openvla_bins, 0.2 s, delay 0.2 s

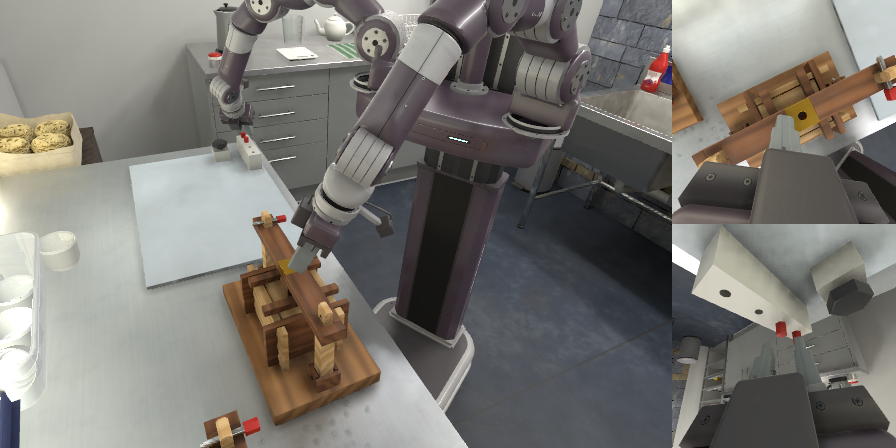R -297 -306 1380, 3 29 96, -100 -7 6, 28. L -61 64 699, -44 68 58, 17 -57 80, 0. Base. Camera 673, 4 -81 -58

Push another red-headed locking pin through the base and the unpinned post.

128 128 128 128 128 128 75 128 128 128 128 128 128 0 128 128 128
